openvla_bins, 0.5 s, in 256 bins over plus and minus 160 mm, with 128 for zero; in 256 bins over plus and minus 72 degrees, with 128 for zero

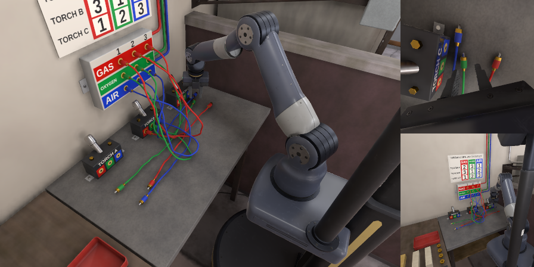R -22 -178 1192, -2 63 78, 100 0 3, 34. Base. Camera 748, 3 -73 -69

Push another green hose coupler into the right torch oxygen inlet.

120 142 149 128 130 129 78 128 128 128
